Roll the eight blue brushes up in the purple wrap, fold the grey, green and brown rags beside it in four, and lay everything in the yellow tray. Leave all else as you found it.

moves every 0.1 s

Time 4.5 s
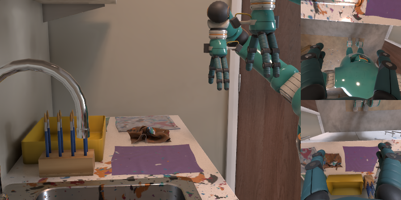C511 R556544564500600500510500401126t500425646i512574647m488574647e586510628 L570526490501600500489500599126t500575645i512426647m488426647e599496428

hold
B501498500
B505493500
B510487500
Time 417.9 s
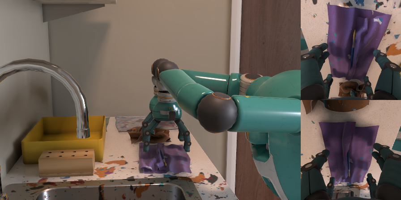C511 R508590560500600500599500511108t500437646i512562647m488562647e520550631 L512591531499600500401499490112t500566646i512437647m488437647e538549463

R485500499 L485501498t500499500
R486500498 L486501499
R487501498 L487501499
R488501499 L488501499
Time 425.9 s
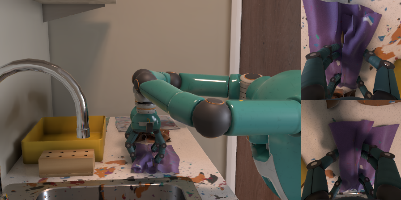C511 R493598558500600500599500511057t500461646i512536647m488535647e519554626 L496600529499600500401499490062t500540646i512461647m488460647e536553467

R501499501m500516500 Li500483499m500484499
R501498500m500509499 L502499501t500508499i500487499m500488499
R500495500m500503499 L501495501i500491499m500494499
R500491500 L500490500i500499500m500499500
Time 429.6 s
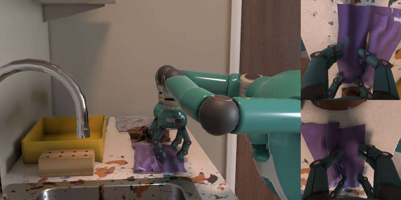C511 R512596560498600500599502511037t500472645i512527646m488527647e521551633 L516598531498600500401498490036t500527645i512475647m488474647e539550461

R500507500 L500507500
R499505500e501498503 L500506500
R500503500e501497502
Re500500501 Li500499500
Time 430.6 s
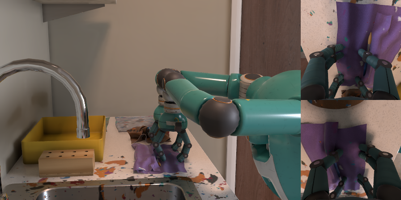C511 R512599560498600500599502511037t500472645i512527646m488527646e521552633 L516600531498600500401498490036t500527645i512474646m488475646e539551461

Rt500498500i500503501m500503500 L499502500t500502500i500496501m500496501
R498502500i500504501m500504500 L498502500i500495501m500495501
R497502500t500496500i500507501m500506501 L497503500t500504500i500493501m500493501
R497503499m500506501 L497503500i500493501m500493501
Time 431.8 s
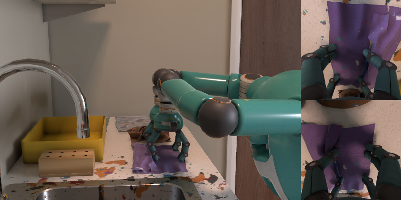C511 R508599560498600500599502511065t500460645i512543646m488541646e521552632 L513600531498600500401498489065t500540645i512457646m488457646e539551462

R498502500500500500500t500495500i500507500m500502500 L497502499t500506500i500494500m500493500
R497503499 L497502499i500495501m500495501
R497503499t500496500i500506500m500505500 L497502500t500506500i500495501m500494501
R497502500t500496500i500504501m500504501 L497502500t500503501m500496501
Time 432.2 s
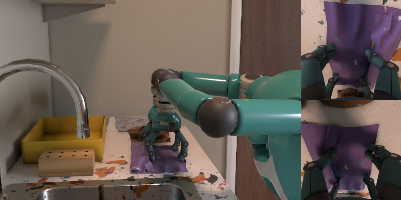C511 R507599560499600500599501511073t500456645i512548646m488544646e520552632 L512600531498600500401498489076t500545645i512452647m488452647e539551462

R497502500t500495500i500505501m500505501 L497503499t500503500i500495500m500495500
R497503500t500497500i500503500m500505500 L497503499i500497500
R497503499t500496500i500503500m500506500 L496502499t500504500i500496500m500495500
R497503500500500500500 L496502499t500503500m500497500
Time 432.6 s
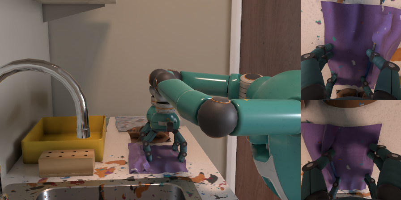C511 R506599559499600500599501511083t500451645i512553646m488550646e520552631 L510600531499600500401499489084t500549646i512448646m488447647e539551462

R497502500t500496500i500503500m500506500 L497502499t500504500i500496500m500496500
R497502500m500505500 L497502499t500503500i500498500
R497502500i500500501 L497502499m500499500
Ri500498501 L497502500i500501500m500501500
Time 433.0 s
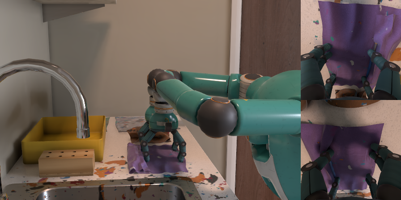C511 R505599559499600500599501511089t500449645i512556646m488555646e520552631 L509600531499600500401499489090t500551646i512444646m488444646e539551462

Rt500501500i500499500 Lm500502500
Rt500506500i500495500m500495500 Li500503501m500503501
Rt500511500i500491501m500491501 L499502499i500504501m500504501
Rt500514500i500488501m500488501 Li500505501m500505501
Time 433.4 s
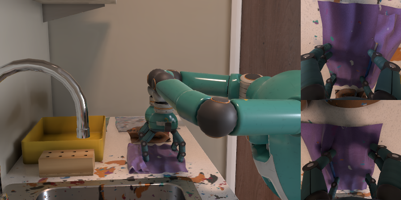C511 R505599559499600500599501511078t500456645i512552647m488550647e520552631 L509600531499600500401499490089t500552646i512445647m488445647e538551463

Rt500510500 Li500505501
R499503500t500504500m500494500 Li500505500m500505500
Rt500499500i500497500m500497500 Li500505500m500505500
Rt500503499i500493499m500493499 Li500505500
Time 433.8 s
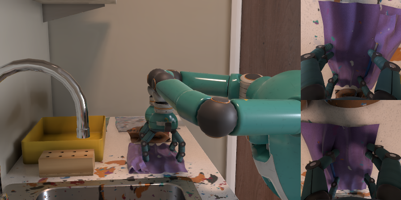C511 R505599559500600500599500511066t500462645i512546647m488544647e520552631 L509600531499600500401499490086t500552646i512449646m488449646e538551463

Rt500502500i500494500m500495500
Ri500495500
Rt500501500i500496500m500497500
hold
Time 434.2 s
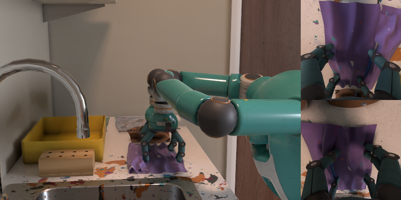C511 R505599559500600500599500511059t500465645i512541646m488540646e520552631 L509600531499600500401499490085t500552646i512450646m488449646e538551463

Lt500504500i500498501m500498501
R497502500500500501500t500494501i500503501m500503501 L497503499500499500500i500497501m500497501
R496502500i500501501m500501501 L496503498t500504500i500495501m500496501
R496502499t500485500i500509500m500510500 L497503499t500504500i500494500m500494500
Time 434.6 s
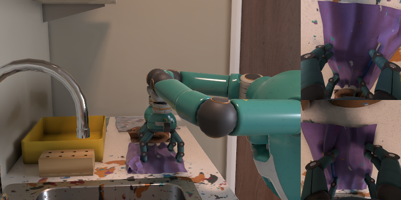C511 R504599559499600500599501511066t500460646i512543647m488542647e520552631 L508600530500600500401500489093t500556646i512446647m488446647e538552463

R496502500t500494500i500501500m500503500 L497503499i500494500m500495500
R497502500t500489500i500509500m500511500 L497503499t500504500i500493500m500493500
R498502500t500495500i500506500m500507500 L497502499t500504500i500494500m500494500
R498502500t500488499i500515499m500516499 Lt500504499i500493499m500493499
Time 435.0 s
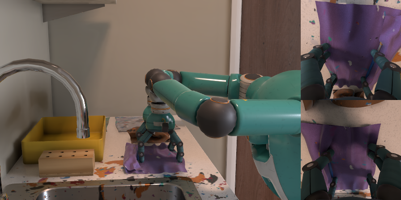C511 R503599559499600500599501511086t500449646i512551646m488552647e520552631 L507600530500600500401500489104t500560646i512439647m488439647e538552463

R497502500t500496499i500509500m500508499 L498503500t500505500i500493499m500493499
R497502499t500489499i500515499m500514498 L497502500i500494499m500494499
R497501499t500497500i500506500m500506499 L497502499t500505500i500494499m500494499
R498501500t500490500i500512499m500506500 L498502499t500504500i500495500m500495500
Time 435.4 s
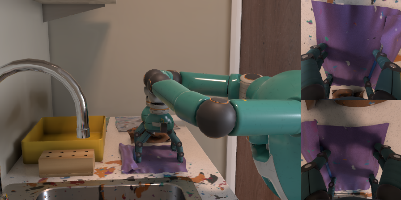C511 R502599559499600500599501511108t500440645i512565646m488565645e520553630 L506600530499600500401499489116t500565646i512432646m488432646e538552463

R498501500t500493500m500501501 L498503500t500504500m500496500
Rt500494500 Lt500503499i500498500m500498500
Rt500497500i500497501 Lt500503499i500501500m500500499
Rt500499500i500494501 Lt500497500i500503501m500503501
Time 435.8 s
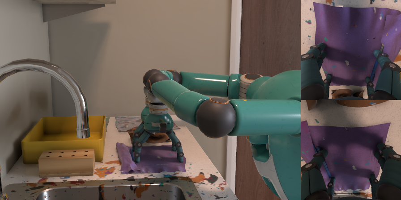C511 R501599559499600500599501511119t500433645i512571646m488567646e520553630 L506600530499600500401499489120t500567645i512430646m488430646e538552463

Rt500501500i500494501m500498501 Lt500491501i500507502m500507502
Rt500501500i500495501 Lt500487502i500511503m500511503
Ri500496501
Ri500496501m500498501 L499503499i500508502m500508502
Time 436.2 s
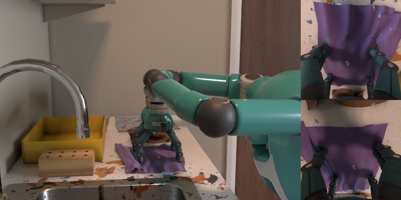C511 R501599559499600500599501511116t500433645i512567646m488566646e520553630 L506600530500600500401500489104t500557647i512436648m488436648e538552464

Lt500498500i500505501m500504501
Lt500501500i500503501
Ri500497501 Lt500502499i500502500m500502500
Lt500503499m500501500
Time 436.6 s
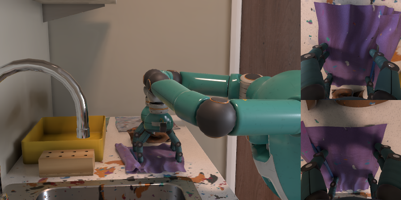C511 R501599559499600500599501511115t500434645i512566647m488566647e520553630 L506600530500600500401500489104t500557647i512436647m488436647e538552464

Li500501500
Lt500502500m500501500
Lt500502500i500501500m500501500
hold
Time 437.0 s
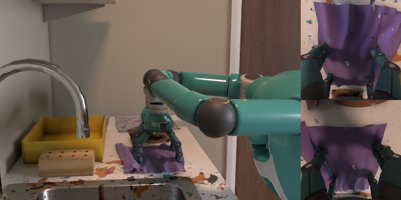C511 R501599559499600500599501511115t500434645i512565647m488566647e520553630 L506600530500600500401500488107t500559646i512436647m488436647e538552464

Lt500502500i500501500
Rm500498500 Lt500502499m500501500
R501501500 L501503500
R503502500 L503503500m500501500
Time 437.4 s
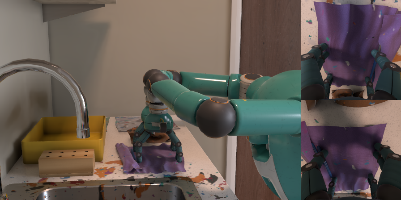C511 R502599559499600500599501511114t500434645i512565647m488564647e520553630 L506600530500600500401500489108t500561646i512436647m488436647e538552463

R506502500 L506503500t500506500i500498500m500498500
R508503501 L507502500m500497500
R508502501m500501500 L508502500i500498500m500497500
R509502501 L508502501i500499500
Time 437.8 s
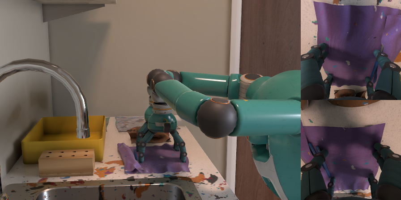C511 R505599559499600500599501511113t500434645i512564647m488564647e520553631 L509600530500600500401500489117t500567646i512434646m488433647e538552463

R510503502i500499500 L509502501i500499500
R511503502m500501500 L510502501
R512502502i500500501 L510502501
R512502502i500501500m500502500 L511502501
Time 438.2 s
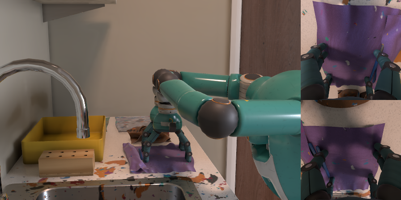C511 R510599560499600500599501511114t500434645i512565647m488565647e520553632 L513600531499600500401499489117t500567646i512433646m488433646e539552462

R512503502 L511502501i500501500m500501500
R512503501 L511502501
R512502501 L511502501
R512502502 L511502500
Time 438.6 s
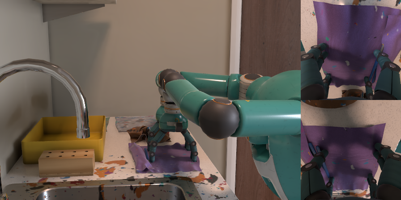C511 R515599560499600500599501511115t500434645i512565646m488566647e521553633 L518600531499600500401499489116t500567646i512434646m488434646e539552461

R511503502 L510502500
R510503502 L509502501
R509503501 L509502501
R509502501 L508502500
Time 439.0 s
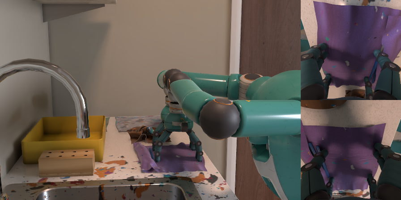C511 R519599561499600500599501511115t500433645i512566646m488566647e521553634 L522600532500600500401500489116t500567646i512434646m488434646e540552460

R508502501 L507502500m500501501
R507502501 L506502500i500501501
R505503501i500499501 L504502500
hold
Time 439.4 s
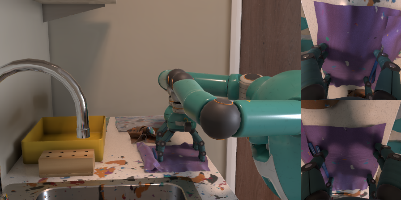C511 R521599561499600500599501511115t500433645i512566647m488566647e521553634 L524600532500600500401500489116t500567646i512434647m488434647e540552460

Ri500499501
Rm500500499 Lm500501500
hold
hold
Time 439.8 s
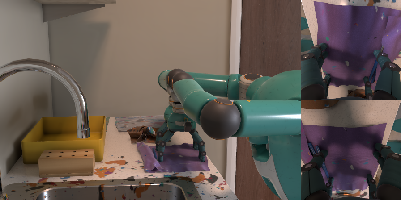C511 R521599561499600500599501511115t500433645i512566647m488565646e521553634 L524600532500600500401500489116t500567646i512434647m488434647e540552460

Lm500501500
Rm500500501
Rt500502500i500498500m500496500 Lt500499500i500501500m500502500
R500500501t500505500i500495500 L500501500t500498500
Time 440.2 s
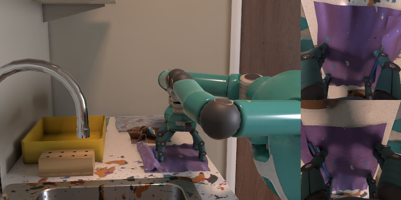C511 R521599561499600500599501511114t500434645i512566646m488564646e521553634 L524600532500600500401500489115t500566646i512434647m488435647e540552460

R501498501m500496500 L501498500t500494501i500504501m500505501
R501495500t500505501i500496501m500496501 L501495500t500497500i500504500m500503500
R502493500t500509502i500494502m500492502 L502493500t500497501i500503501m500503501
R502494500t500498500i500499500m500498500 L502493500t500503499i500499499m500500499
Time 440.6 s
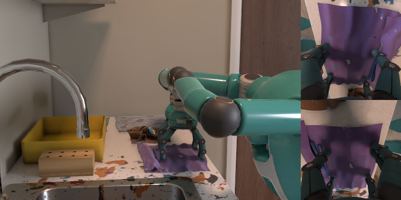C511 R522597561498600500599502511099t500442647i512559648m488557647e521552634 L525598532499600500401499489108t500563646i512438647m488438647e540551460

R502496501t500504499i500493499m500492499 L502496500t500494499i500507499m500508499
R503497501t500507499i500491499m500490499 L503498500t500490499i500510499m500511499
R503498500t500510500i500490500m500490500 L503498500t500489500i500512500m500512500
R503498500t500508500i500495500 L503497499t500492500i500511500m500506500
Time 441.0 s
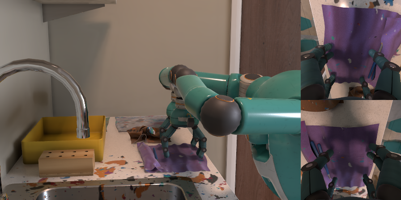C511 R523596561498600500599502511083t500449646i512550647m488548647e521551634 L526597532499600500401499489087t500553646i512449646m488450646e540550460

R503498501t500506500i500495500 L503498499t500495500i500506500m500506500
R503498501t500499500i500500499m500499500 L503498499t500495500i500504500
R503498500500500499500t500501500i500495500m500494500 L504498499500501499500t500502500i500503500m500504500
R503498500i500498500m500499500 L504499499i500501500m500501500
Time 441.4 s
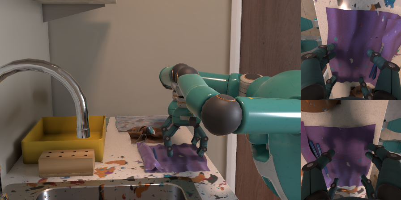C511 R524595562499600500599501511077t500451646i512547647m488544647e521550635 L528596531499600500401499490079t500550646i512454646m488454646e540549459

R504499500t500504500i500496500m500497500 L503499499t500499500i500501500m500501500
R504499501t500500499i500499500m500502500 L503499499t500493500i500505500m500505500
R503499501t500501500i500498500m500498500 L504499499t500494500i500502500m500502500
R503500501t500508500i500491500m500490500 L505500499t500488500i500509500m500509500
